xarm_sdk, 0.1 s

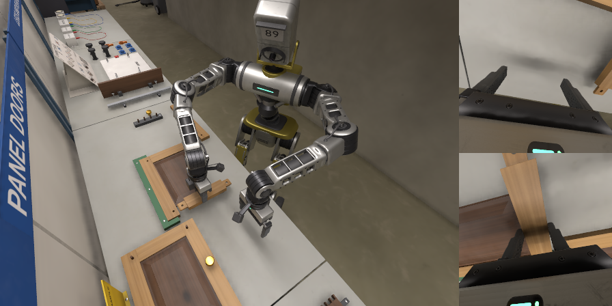R 546 -52 64, 0 0 -100, 46 89 0, 49. L 565 180 113, 0 0 -100, -46 -89 0, 110. Base. Camera 915 279 825, -59 -33 -73, -50 87 1
right.set_servo_cartesian([546.1, -52.0, 63.9, -179.9, -0.2, 152.4])
right.set_gripper_position(380)
left.set_servo_cartesian([564.7, 179.8, 113.0, 180.0, 0.0, -27.4])
left.set_gripper_position(850)
base.move(0.0, 0.0, 0.0)

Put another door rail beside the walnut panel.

right.set_servo_cartesian([546.2, -52.2, 56.7, -179.9, -0.2, 152.5])
right.set_gripper_position(303)
left.set_servo_cartesian([564.7, 179.8, 113.1, 180.0, 0.0, -27.4])
